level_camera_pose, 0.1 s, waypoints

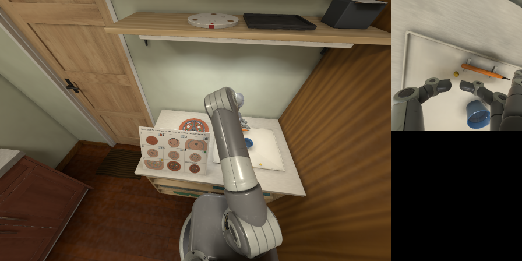R 281 789 663, 11 99 1, 99 -12 12, 16, tips 0 -23 157, 30 124 158, 0 16 158, -30 124 158. Base. Camera 1703, 0 77 63, 100 0 0
R570697416511599501599488512016t500500500i500500500m500500500r500500500 B500500500

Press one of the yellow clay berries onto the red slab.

R572697416512599502598488514012t500502500i500500501m500501500r500500501
